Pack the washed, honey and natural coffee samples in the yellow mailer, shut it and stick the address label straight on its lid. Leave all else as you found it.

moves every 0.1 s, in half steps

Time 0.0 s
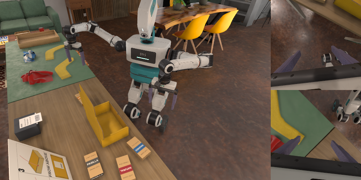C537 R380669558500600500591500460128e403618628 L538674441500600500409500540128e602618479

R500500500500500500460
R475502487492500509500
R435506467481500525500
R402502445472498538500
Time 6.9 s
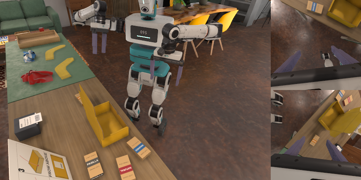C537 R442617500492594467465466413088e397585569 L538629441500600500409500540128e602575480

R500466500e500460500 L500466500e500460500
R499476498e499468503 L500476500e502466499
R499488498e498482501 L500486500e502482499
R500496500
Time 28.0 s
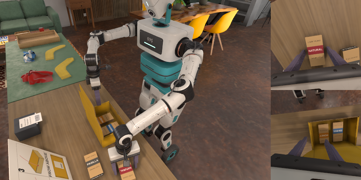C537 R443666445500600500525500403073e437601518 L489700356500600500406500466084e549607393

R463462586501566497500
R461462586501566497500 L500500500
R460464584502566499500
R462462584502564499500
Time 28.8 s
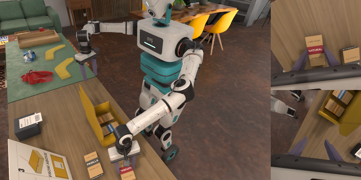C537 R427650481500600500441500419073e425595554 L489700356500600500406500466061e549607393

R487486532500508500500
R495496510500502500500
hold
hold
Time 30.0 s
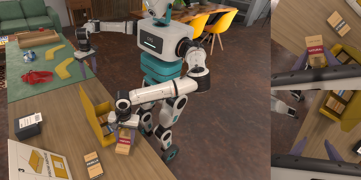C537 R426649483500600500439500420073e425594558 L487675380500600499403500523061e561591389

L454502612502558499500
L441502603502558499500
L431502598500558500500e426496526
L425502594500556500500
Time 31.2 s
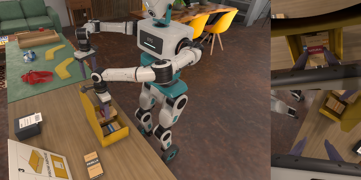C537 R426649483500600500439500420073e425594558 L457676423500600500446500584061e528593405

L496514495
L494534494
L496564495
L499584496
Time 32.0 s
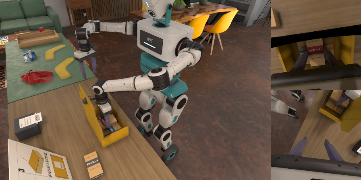C537 R426649484500600500439500420073e425594558 L456693422500600500446500584062e526603406

L500500500
hold
hold
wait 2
R493498466503508501467 L500464500e499470498
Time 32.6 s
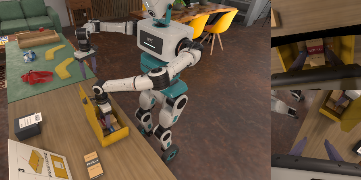C537 R426649484500600500439500420073e425594558 L456693422500600500446500584073e526603406

R487494433503518503500 L501426497500500500467e506452494
R483492409504526505500 L515406481500496500500
R480492399506530506500 L533406464500488500500
R479492395506528506500 L551430444498472501500
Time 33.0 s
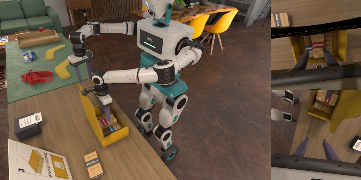C537 R423648468498600503428501430057e429592536 L458677419499600500444500583055e531591402

R480492399504528507500 L565462428498458501500
R482492413502520506500 L574478417500448500500
R484494432501510504500 L577480412498444501500
R489496459 L574478409498444501500
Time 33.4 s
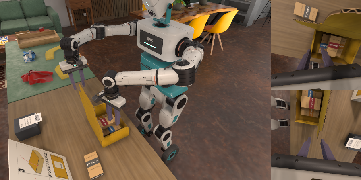C537 R419646446497600508417502445040e442589512 L475668400498600498416500555040e549587393

L565476401498446501500e567486480
L545474393497446499500
L522470388496444499500
L497470387496444499500
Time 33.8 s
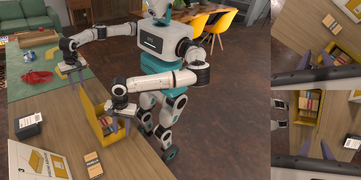C537 R418646445496600508417501445040e444588510 L485662380499600496402500520040e559585390

L476468392496446499500
L448462431496446499500
R500500500 L424452480496446499500
L417454535495446497500
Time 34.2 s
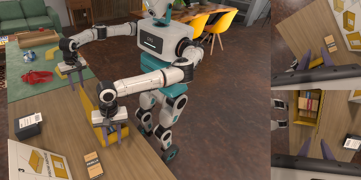C537 R418646444496600508417501445040e444588510 L475653361502600495404500473040e542585396

L424462577495446497500
L440472580496460499500
L458480564496480501500
L476490537498492501500
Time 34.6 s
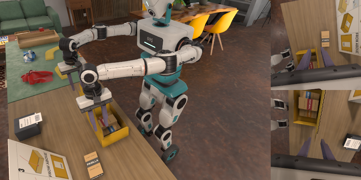C537 R418646445496600508417501445040e444588510 L462646377505600493416500445040e530581405

L492496513
hold
L500500500
R500502500
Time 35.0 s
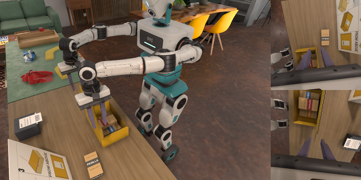C537 R418646445496600508417501445040e444588510 L461646379505600493417500444040e529581405

R501522504500506500500 L502522499500498500500
R502546508500512500500 L504546501500496500500
R501550508500510500500 L504552499
R499540504 L503540497
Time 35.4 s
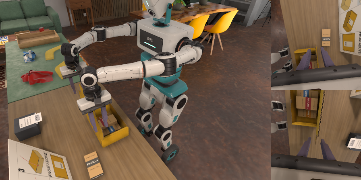C537 R418652446496600508414501449040e441592513 L461652379505600493418500443040e530584404

R501522502 L502522499
hold
L500500500
R500500500500500500460 L500500500500500500460
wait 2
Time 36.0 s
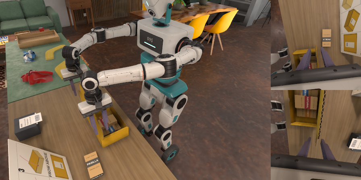C537 R418656446496600508414501450040e441594513 L462656378505600493418500443040e530586403

hold
hold
hold
hold
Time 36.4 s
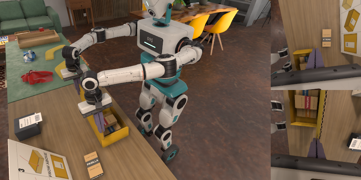C537 R418656446496600508414501450002e441594513 L462656378505600493418500443003e530586403

hold
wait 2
R505500503500514500500 L503500503500486500500
R510500505500530500500 L509500508500468500500e508488499
R517500507500546500500 L513500513500454500500
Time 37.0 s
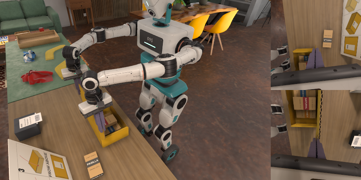C537 R420656447497600508409500459002e441594513 L463656379506600493425500434002e531585403

R521500506500558500500 L514500518500444500500
R525500505500564500500 L513500521500436500500
R528500501500566500500 L512500524500434500500
R527500498500566500500 L509498527500432500500
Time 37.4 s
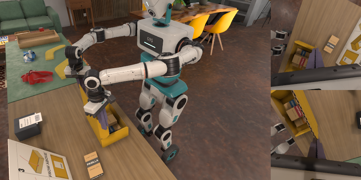C537 R424656448500600509400500499002e439595515 L465656383508600496457500410002e533583402

R525498494500566500500 L507498527500432500500
R524498490500568500500 L502498527500434500500
R525500488500568500500 L500500527501434502500
R525500488497566503500 L499500528499434504500
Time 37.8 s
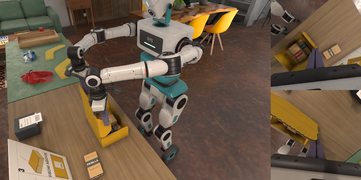C537 R430656446504600508412500548002e440595514 L466656389509600500506500400002e534582401

R526502489494562506500 L499502528497438509500
R527506493489554512500 L505506528495444516500
R531512498483546518500 L511512528490452522500e562470476
R532518507477532526500 L519518525485468532500e579470472
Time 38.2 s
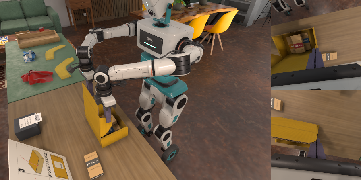C537 R436658444496600498444500583002e436596520 L467658396497600497553499415002e544578397

R532524513475520533500 L526524521481482538500e588480472
R531530517474510538500 L531532519477490539500e582494475
R530536520474504538500 L533538519477496539500e571508479
R525538519476500537500 L530542515476500535500e560538476
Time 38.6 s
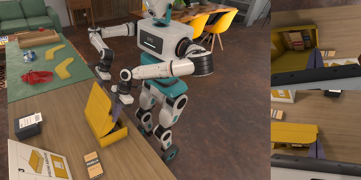C537 R443664447468592479451503587002e432598529 L473664400467592479559503419002e562576392

R522538516478500536500 L525540513478500535500e548558478
R517536513479500534500 L520540508479502532500
R512532511483498531500 L514536506480504528500e527564487
R506524506487496525500 L511528503483502520500e522564491
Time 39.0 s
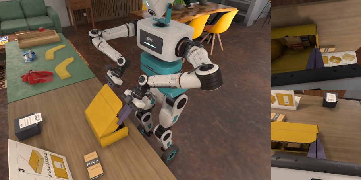C537 R447673450446576465448503586002e433604527 L477672403444575465556503417002e571589388

R506516504492496520512 L509520501487502513500e515550495
R503508503 L504512499494502506500e510520497
Le504502499
hold
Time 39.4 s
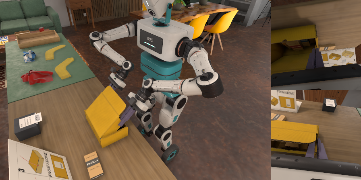C537 R448675451440570461447502585014e434606525 L478675403439569461555501416002e573595387

R500500500500500500500 L500502500
hold
hold
R518476515
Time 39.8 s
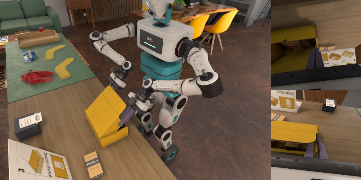C537 R448674452440570461447501585014e434606525 L478675403439569461555501416002e572596387

R532456534499500498526e496468501
R512464544493500485500e472464551
R485482545487498466500
R479488538480498452500
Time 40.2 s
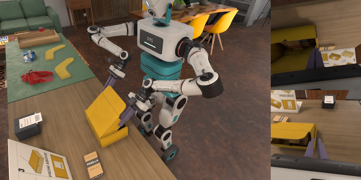C537 R450667461453576455448517583024e429600537 L479675403439569461555501416002e572595387

R488488527476496445500
R493486517475494443500
R494482514475494443500
R497478509475496441500e519498622
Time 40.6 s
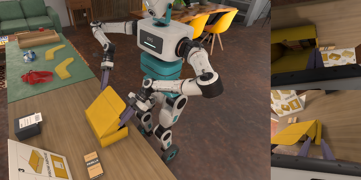C537 R448664465490579439461553575040e426602572 L479675403439569461555501416002e573596387

R500476506475496441500e523498598
R501474504475496443500
R503476501476496445500e522524554
R502476499476496447500e521550539
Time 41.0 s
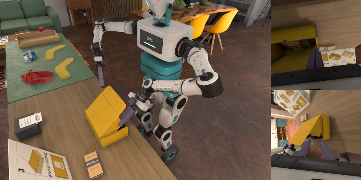C537 R448658466522563426488577562040e431604589 L479675403439569461555501416002e573596387

R504476499476496445500e522566529
R507476496475494443500e519568515
R510476492473494443500
R515480487473494442500
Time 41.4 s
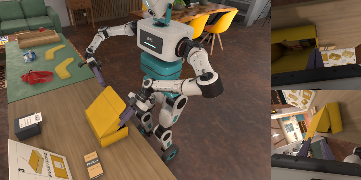C537 R449653465546533418522586546040e435618593 L479675403439569461555501416002e573596387

R515486482473496442500
R513490483477498449500
R510494486483498461500
R507498489488498476500
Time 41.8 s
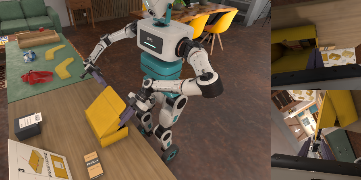C537 R451652462554502416550580534040e439632588 L479675403439569461555501416002e573596387

hold
hold
hold
R517500474502498499500
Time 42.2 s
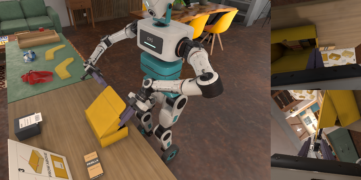C537 R452652461554500416552579533040e439634587 L479675403439569461555501416002e572596387

R532500450
R532500450
R524502465
R513500481
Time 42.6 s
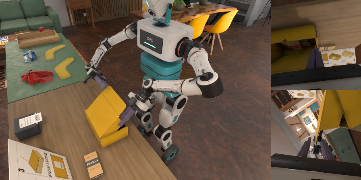C537 R458652452555500417552579534040e439637579 L479675403439569461555501416002e572596387

hold
hold
R498502501500500500460 L500502500502500499512
hold
hold
